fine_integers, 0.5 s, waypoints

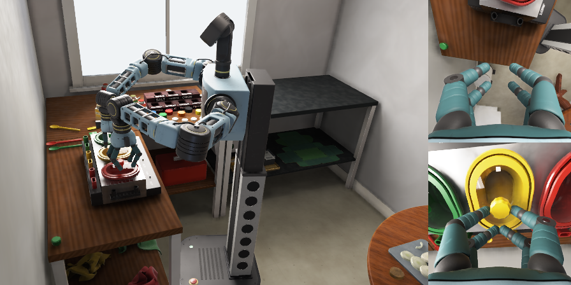R 527 -59 153, 1 1 -100, -21 98 0, 29, tips 18 -21 129, 19 24 130, -19 7 126, -19 -8 126. L 419 281 277, -1 0 -100, -90 -43 1, 31, tips 18 23 131, 19 -24 131, -19 -23 131, -19 23 131. Base. Camera 258 1417 1013, -12 -86 -49, -99 10 6
52716,-5922,15341,-3318,31112,68,2934,1795,-2133,12944,1857,2421,13039,-1857,710,12573,-1857,-775,12571,41859,28093,27727,26471,-16798,-71,3069,1834,2332,13100,1857,-2357,13070,-1857,-2303,13089,-1857,2336,13096,0,0,0

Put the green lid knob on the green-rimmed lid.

52716,-5922,15541,-3230,31077,60,4018,1895,-2830,13139,1857,2850,13136,-1857,2681,13133,-1857,-2695,13130,41852,28077,27732,26484,-16802,-76,3096,1835,2308,13004,1857,-2366,13064,-1857,-2337,13097,-1857,2255,13046,1,-7,0
